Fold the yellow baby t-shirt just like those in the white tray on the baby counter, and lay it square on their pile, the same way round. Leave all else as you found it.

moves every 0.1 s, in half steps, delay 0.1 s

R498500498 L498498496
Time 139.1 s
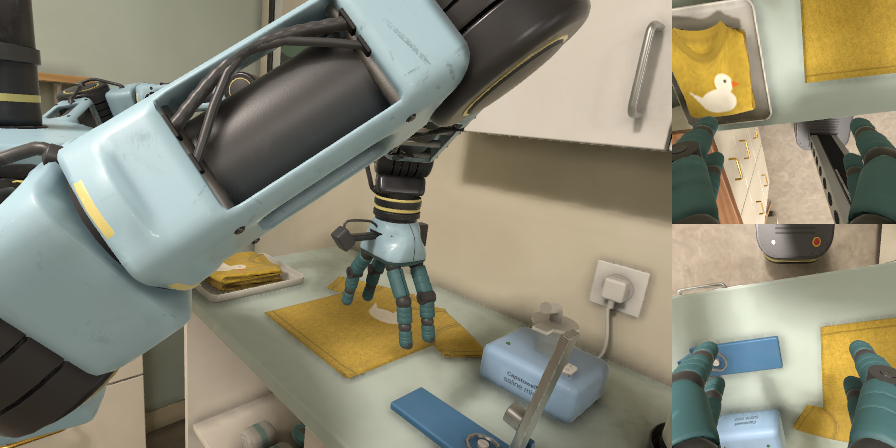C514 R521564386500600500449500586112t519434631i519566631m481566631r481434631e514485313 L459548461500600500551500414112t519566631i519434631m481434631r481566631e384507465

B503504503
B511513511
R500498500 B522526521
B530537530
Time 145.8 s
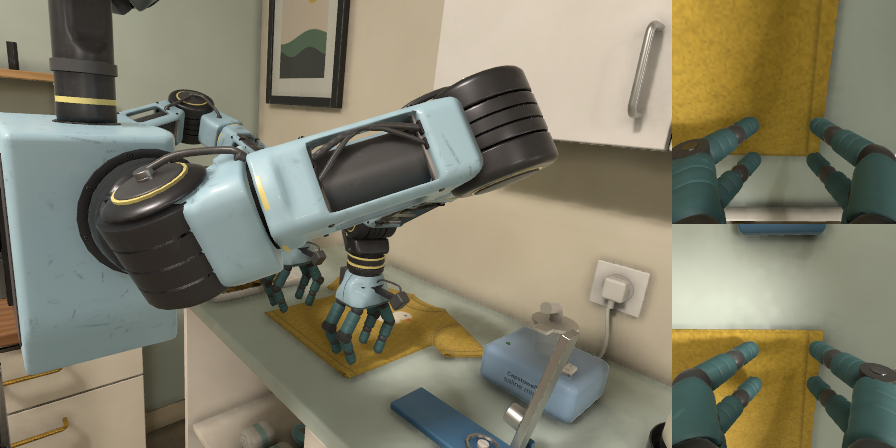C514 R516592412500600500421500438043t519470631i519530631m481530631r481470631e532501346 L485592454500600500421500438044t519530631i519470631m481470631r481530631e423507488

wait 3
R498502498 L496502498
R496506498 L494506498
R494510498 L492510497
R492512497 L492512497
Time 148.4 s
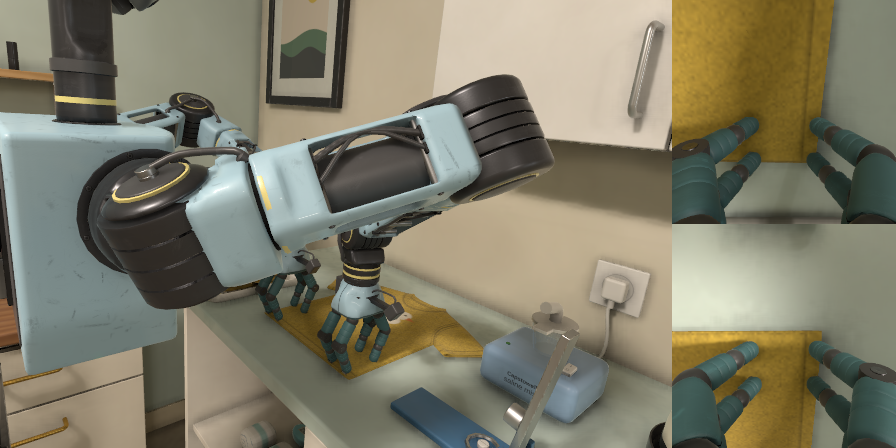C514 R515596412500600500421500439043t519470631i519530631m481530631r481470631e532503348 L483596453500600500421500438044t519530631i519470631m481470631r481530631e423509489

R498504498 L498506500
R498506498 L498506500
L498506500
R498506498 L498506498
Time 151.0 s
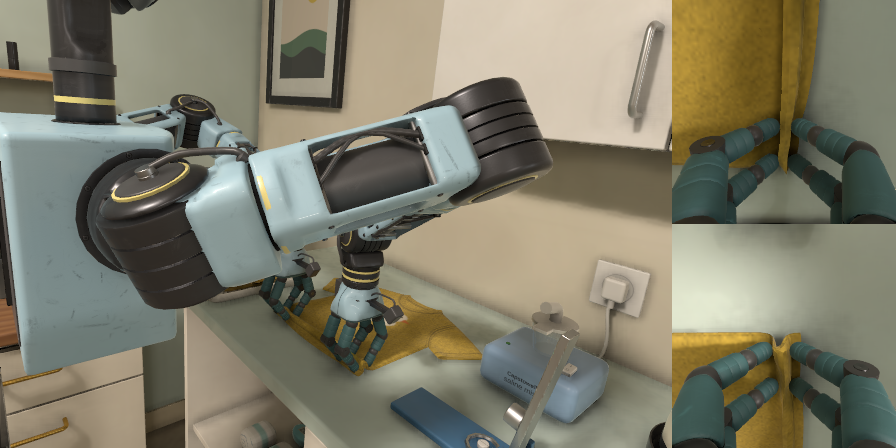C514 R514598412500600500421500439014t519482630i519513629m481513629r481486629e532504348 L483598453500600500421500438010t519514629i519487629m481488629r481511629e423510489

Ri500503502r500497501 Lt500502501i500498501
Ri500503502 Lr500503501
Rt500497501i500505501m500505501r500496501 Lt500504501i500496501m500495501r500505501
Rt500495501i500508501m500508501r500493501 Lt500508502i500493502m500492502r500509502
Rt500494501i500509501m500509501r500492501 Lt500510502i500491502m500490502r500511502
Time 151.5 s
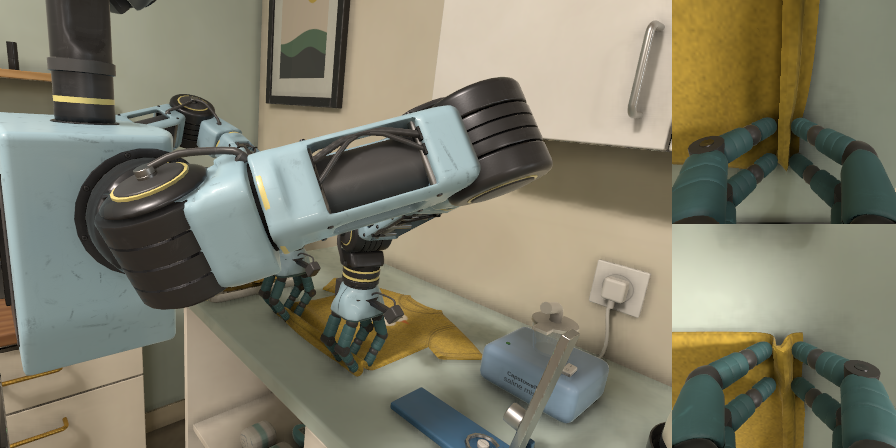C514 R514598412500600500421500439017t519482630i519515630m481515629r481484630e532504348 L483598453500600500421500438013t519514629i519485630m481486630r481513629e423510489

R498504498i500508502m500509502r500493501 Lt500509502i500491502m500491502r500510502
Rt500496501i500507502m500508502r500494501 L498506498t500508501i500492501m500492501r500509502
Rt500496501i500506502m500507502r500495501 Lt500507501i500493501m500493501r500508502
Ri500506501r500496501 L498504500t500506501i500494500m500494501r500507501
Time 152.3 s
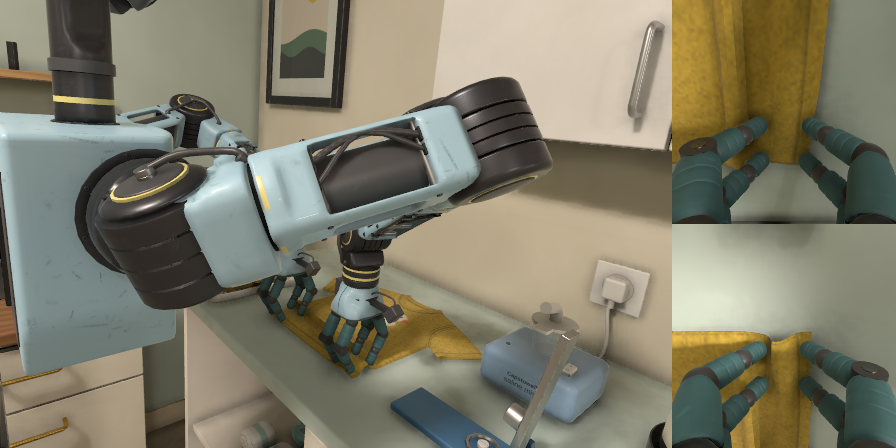C514 R514597412500600500421500439024t519479631i519520630m481520630r481479631e532504348 L483597453500600500421500438025t519521630i519480630m481481630r481519630e423510489

Rt500509498i500487496m500487496r500513496
Ri500494499m500494499r500506499 L500502498t500495499i500507498m500507498r500492498
R498500498t500501501i500500502m500500502r500501501 Lt500499501i500500501m500503500r500497500
R498502498t500499501i500502502m500502502r500499501 L498502498t500501502i500497503m500500502r500500502
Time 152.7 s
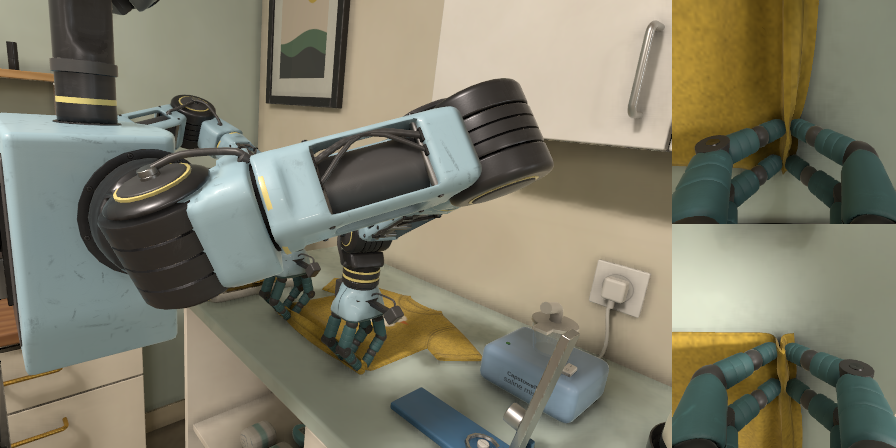C514 R514598412500600500421500439003t519488629i519508627m481509627r481490628e532504348 L483598453500600500421500438002t519512628i519494626m481491627r481509627e423510489

Rt500499501i500503502m500502502r500498501 L498504498t500502502i500496503m500499502r500502502
R500504500t500499501i500503502m500502502 Lm500498502r500502502
R500506500i500504502m500503502r500497502 Li500497501
Li500497501m500498501r500502501
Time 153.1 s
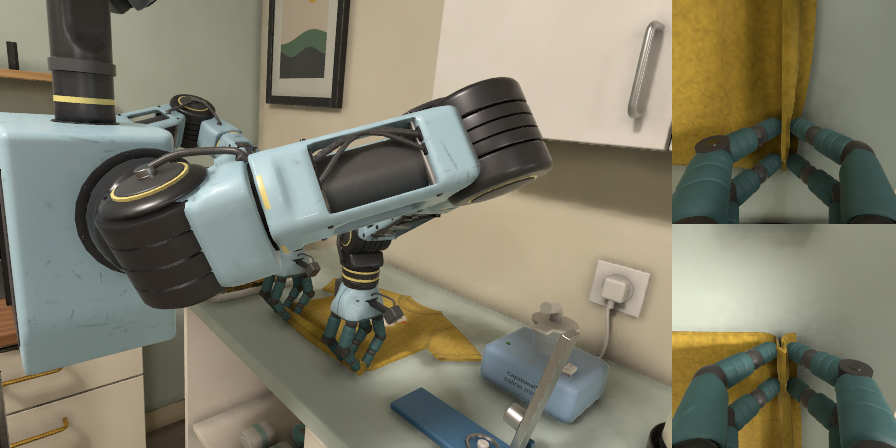C514 R514598412500600500421500439005t519488630i519509629m481510629r481489629e532504348 L483598453500600500421500438006t519512629i519491629m481490629r481510629e423510489

Lm500498501r500502501
R500504498t500497501i500505501m500505501r500497501 Lt500503501i500496501m500496501r500504501
Rt500495501i500507502m500507502r500494501 L500504500t500505502i500494502m500493502r500507502
Rt500494501i500508502m500508502r500493501 Lt500506502i500492502m500492502r500508502
Rt500495501i500508502m500508502r500494501 Lm500492502r500508502
Rt500496501i500508502m500508502r500495501 L498506500t500505501i500493502m500493502r500507502
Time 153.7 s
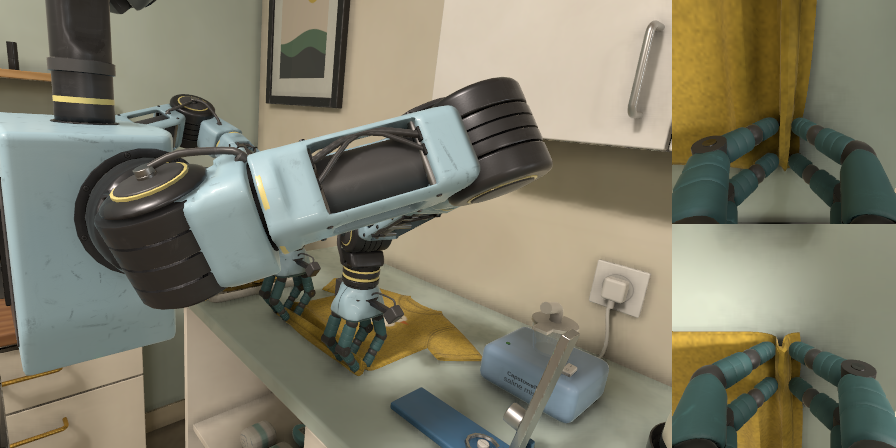C514 R515597412500600500421500439013t519484630i519513630m481513630r481484630e532504348 L483598453500600500421500438014t519515630i519486630m481486630r481514630e423510489

Rt500499501i500502501m500502501r500499501 Lt500503501i500496502m500495502r500505502
Rt500503499i500495499m500495499r500506499 L498506500
R498504500t500508497i500488496m500488496r500512496 L498504500t500497499i500503499m500503499r500498500
Rt500510497i500486495m500486495r500514495 Lt500493498i500509497m500509497r500492498
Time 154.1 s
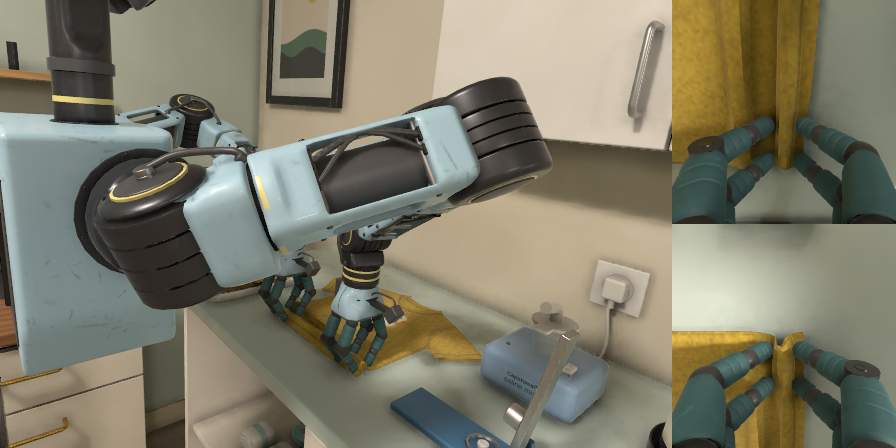C514 R514597412500600500421500439013t519484630i519513630m481513630r481485630e532504348 L483597453500600500421500438018t519517631i519484631m481483631r481516630e423510489

Rt500510497i500486494m500486494r500514494 Lt500491497i500513495m500513495r500488496
R498502500t500506498i500491496m500490496r500511496 Lt500489496i500517493m500517493r500483493
R498504498t500504499i500493497m500492497r500508497 Li500511495m500511495r500489495
Rt500502500i500495499m500494499r500506499 L498502500t500496499i500505499m500507498r500493498
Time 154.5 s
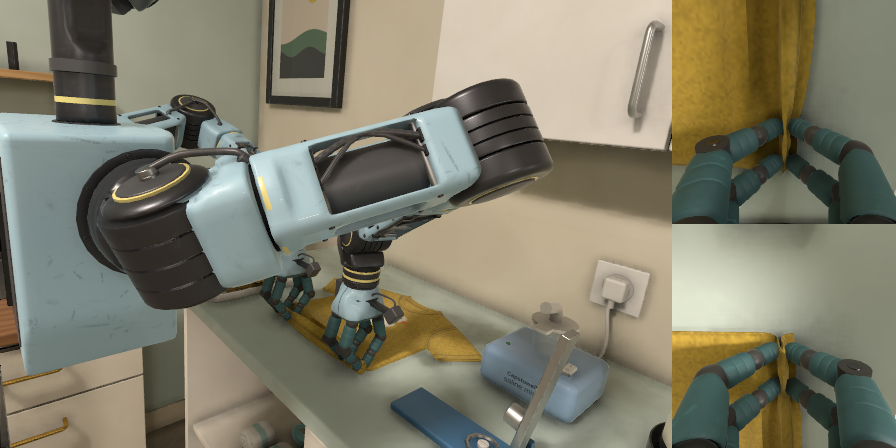C514 R514598412500600500421500439002t519489629i519507628m481508628r481490629e532504348 L483598453500600500421500438001t519510629i519493628m481492628r481509628e423510489

Rt500501500i500497500m500497499r500503499 L498504500t500498500i500502500m500503499r500497499
Rt500500501i500499501m500499500r500502500 Lt500500501i500499501m500501501r500499501
Ri500500501m500500501r500501501 Li500498501m500500501r500501501
Rt500499501i500502501m500501501r500499501 Lt500501501i500498501m500499501
Rt500501500i500499500m500498500r500502500 Lt500500501i500500501m500501500
R500504500
Rt500503499i500496498m500495498r500505498 Lt500498499i500504499m500504499r500497499
Rt500507498i500490496m500490496r500510496 Lt500495498i500509497m500509497r500492497
R498504498t500511495i500484492m500483492r500517492 Lt500491496i500513494m500513494r500487494
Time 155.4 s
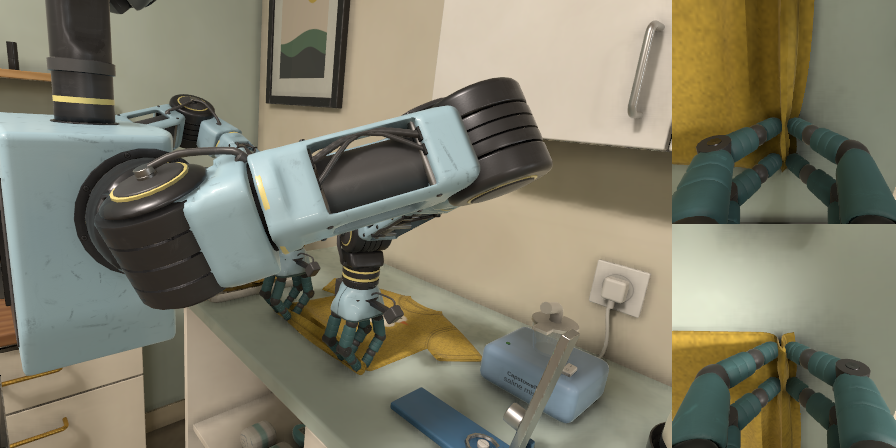C514 R514598412500600500421500439002t519489630i519508629m481508629r481490630e532504348 L483598453500600500421500438002t519510630i519491629m481491629r481509629e423510489

R498504498t500516492i500477486m500476486r500524486 Lt500486493i500520489m500520489r500480489
Rt500520489i500471481m500470481r500530481 L500504500t500482490i500525484m500526484r500474484
Rt500522487i500468477m500468477r500533477 Lt500478487i500531478m500532478r500468478
Rm500467477
Lt500478487i500531478m500532477
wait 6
R500498498 L498496498
R500488498 L498488498
R500480498t500522487 L498480498
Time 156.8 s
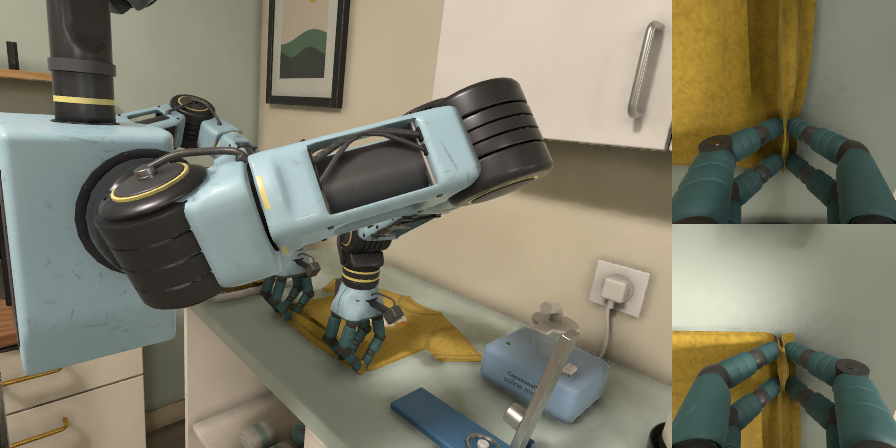C514 R514597412500600500421500439001t519490629i519507629m481507629r481491630e532504348 L483598453500600500421500438000t519509629i519493629m481492629r481508629e423510489

R498470498 L498472498
R498466496 L498466496
R498464496 L498462496
R498460496 L498460496
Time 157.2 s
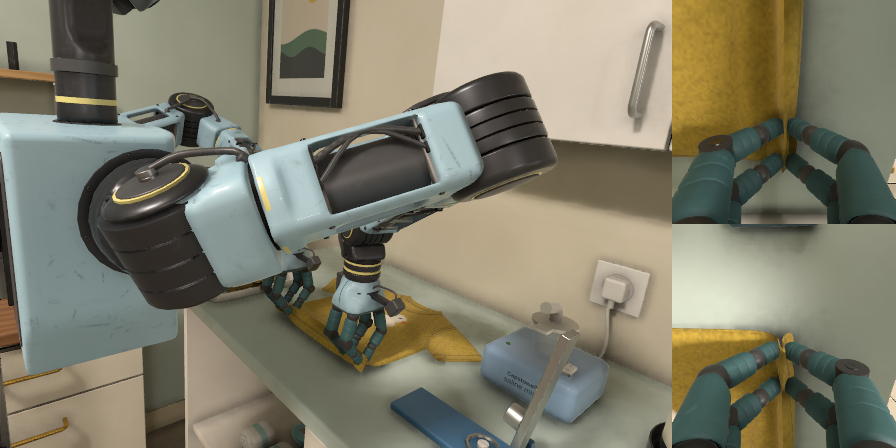C514 R515594412500600500421500439001t519490629i519507629m481507629r481491630e532502347 L483594453500600500421500438000t519509629i519493629m481492629r481508629e422509489

R498458496 L498458496
R498456496 L498456496
R498454496 L498454496
R498452496 L498452496
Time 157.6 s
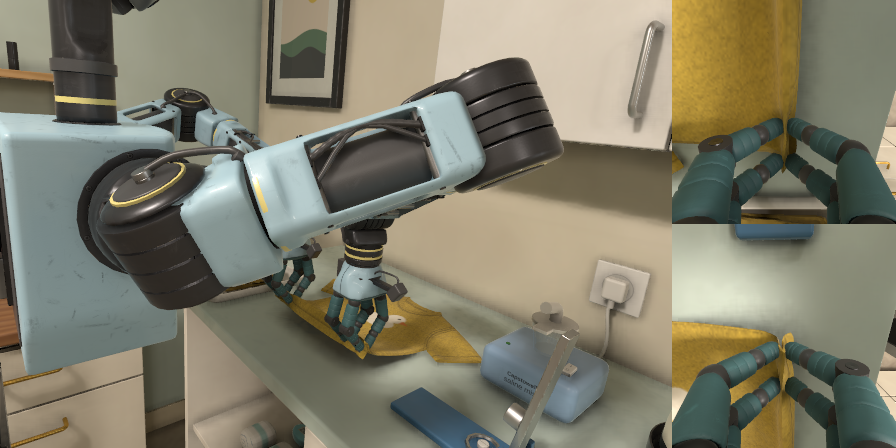C514 R515588411500600500421500439001t519490629i519507629m481507629r481491630e531500344 L483588452500600500421500438000t519509629i519493629m481492629r481508629e421506489

R498450496 L496450496e493476493
R496448496 L497448494
R496446496 L495446494
R496446496 L495446494
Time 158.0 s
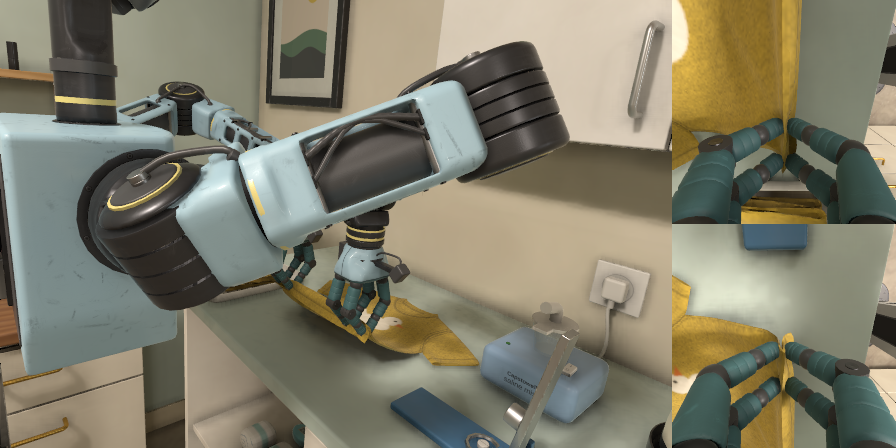C514 R515580411500600500421500439001t519490629i519507629m481507629r481491630e531497341 L483580452500600500421500438000t519509629i519493629m481492629r481508629e419503488

R496444496 L495444494
R494442496e491478487 L495444494
R495442494e489476487 L493440493
R493440491 L493440493
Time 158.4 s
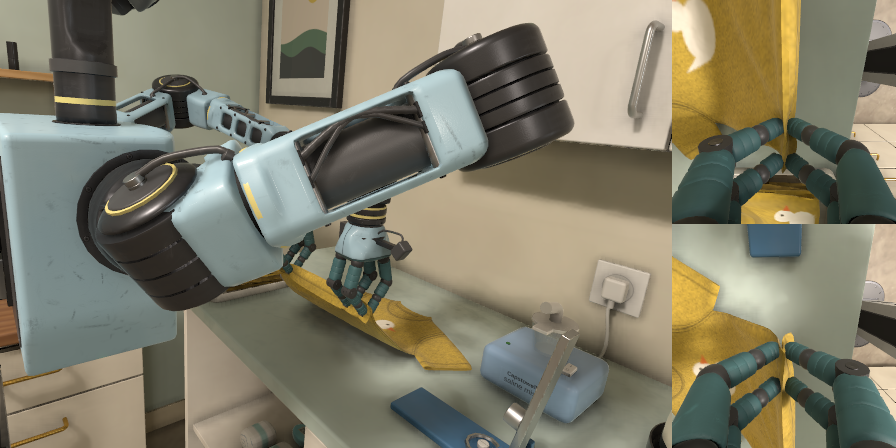C514 R514570410500600501421500439001t519490629i519507629m481507629r481491630e529493338 L482570451500600500421500438000t519509629i519493629m481492629r481508629e416499488

R491440491 L491438491
R489438489 L489438489
R489436489 L487436489
R487436487 L487436487
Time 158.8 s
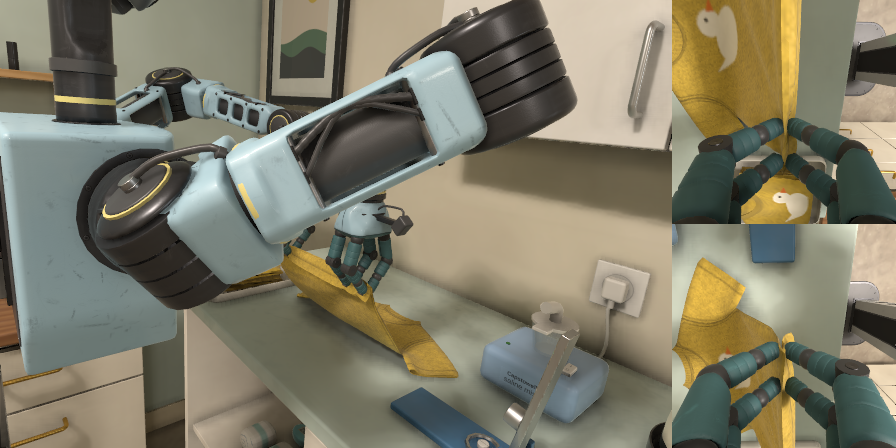C514 R513561409500600501421500439001t519490629i519507629m481507629r481491630e527490335 L481561450500600500421500438000t519509629i519493629m481492629r481508629e414495487

R485436487 L485436487e489474489
R483436487 L483436487
R481438484 L483438487
R481438484 L481438484
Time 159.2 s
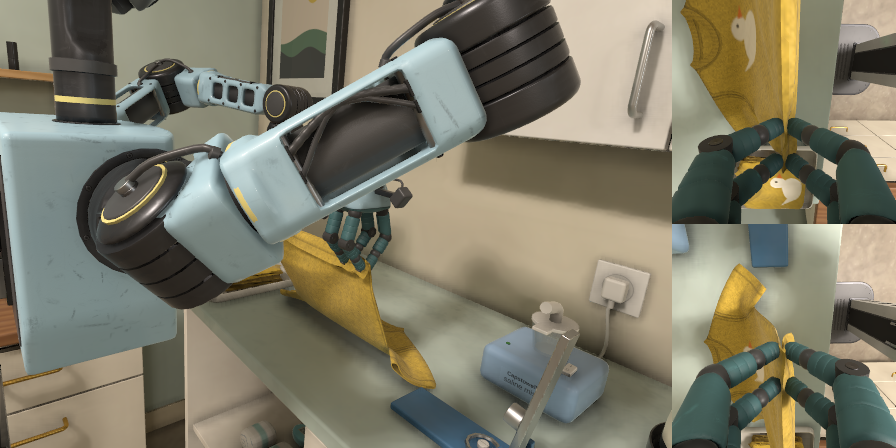C514 R511552408500600501421500439001t519490629i519507629m481507629r481491630e526488333 L479552448500600500421500438000t519509629i519493629m481492629r481508629e412492486

R481440484 L481440484
R479442484 L479442482
R479444484 L479444482
R477448482 L479446482
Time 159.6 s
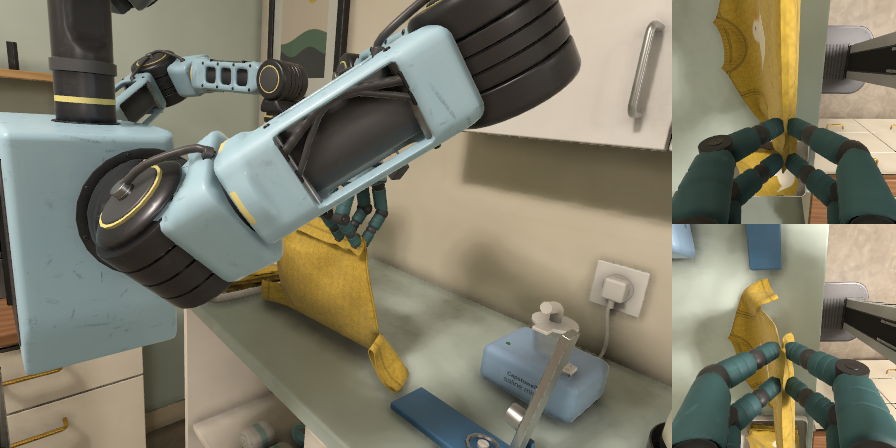C514 R508541405500600501421500439001t519490629i519507629m481507629r481491630e523485330 L476541446500600500421500438000t519509629i519493629m481492629r481508629e409489484

R477450482e485482489 L479450482
R477452482e485482489 L477452482
R476454480e485484489 L475454482
R474456480e487486489 L474456480e487480487
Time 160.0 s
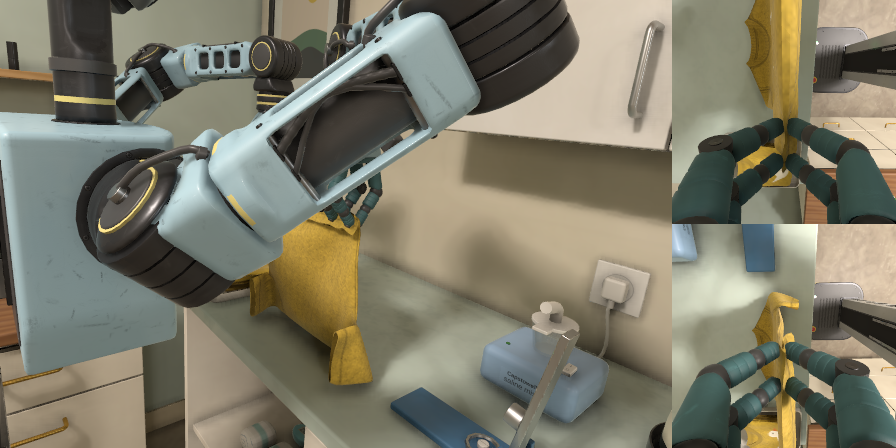C514 R505533403500600501421501439001t519490629i519507629m481507629r481491630e521482327 L473533443500600500421500438000t519509629i519493629m481492629r481508629e408486483

R472458478e487488489 L472458478
R470460477e487488489 L470462475
R470464475 L470464475
R470466475 L468466475
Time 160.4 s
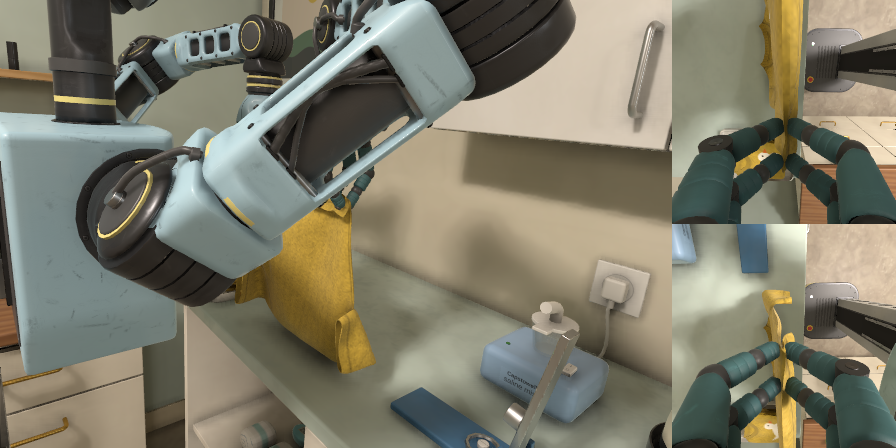C514 R501527400500600501421501439001t519490629i519507629m481507629r481491630e519481326 L469527440500600500421500438000t519509629i519493629m481492629r481508629e406484481

R470468475 L470466475
R470470475 L468468475
R470470475 L470472475
R470472475 L470474477
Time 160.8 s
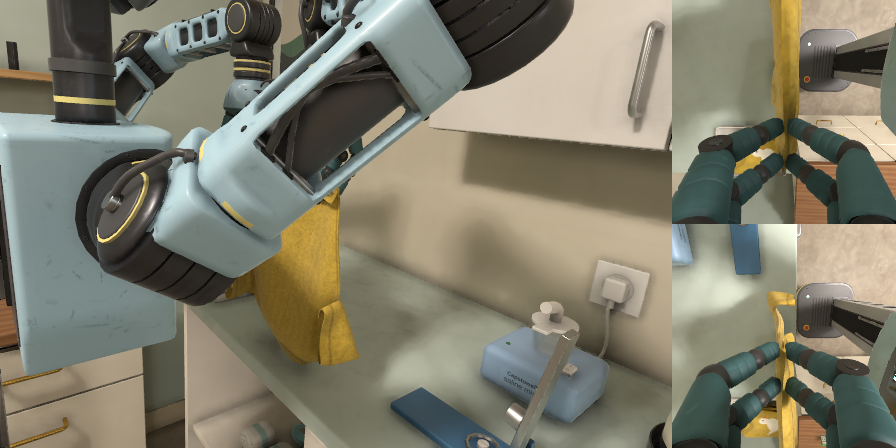C514 R496522396500600501421501439001t519490629i519507629m481507629r481491630e517479323 L464522436500600500421500438000t519509629i519493629m481492629r481508629e403481480

R470474477 L472476478
R472478478 L472478480
R474480480 L474480480
R476482480 L475482482
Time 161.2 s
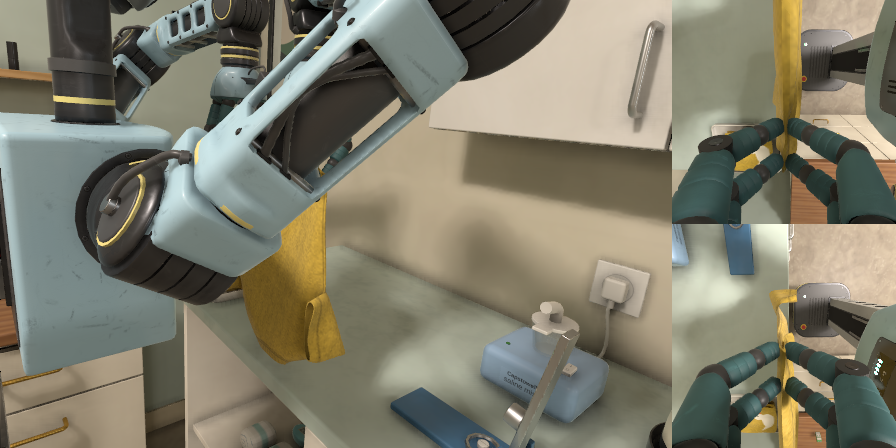C514 R492518392500600501421501439001t519490629i519507629m481507629r481491630e516478321 L460518433500600500421500438000t519509629i519493629m481492629r481508629e401480479

R479484482 L479484482
R485488489 L485488487
R491494493
L494498498500500502500
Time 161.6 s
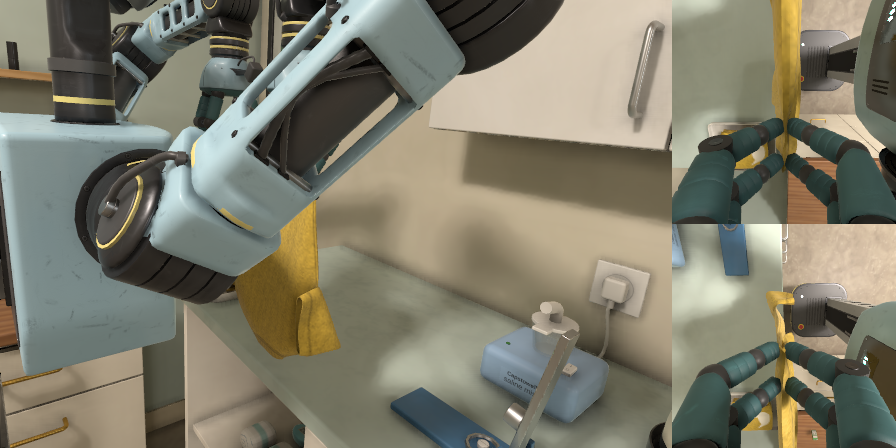C514 R489516390500600500421500439001t519490629i519507629m481507629r481491630e515477320 L457516431500600500421500438000t519509629i519493629m481492629r481508629e400479478

hold
hold
hold
hold
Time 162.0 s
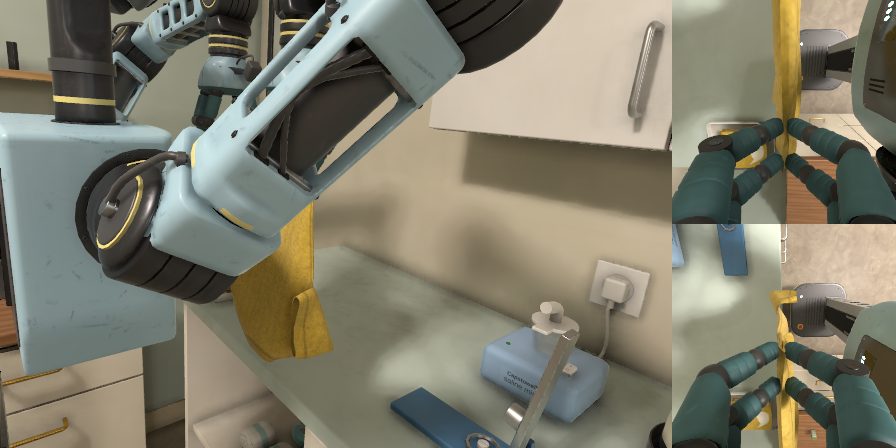C514 R489515390500600500421500439001t519490629i519507629m481507629r481491630e515477320 L457515431499600500421499438000t519509629i519493629m481492629r481508629e400479478

hold
hold
hold
hold
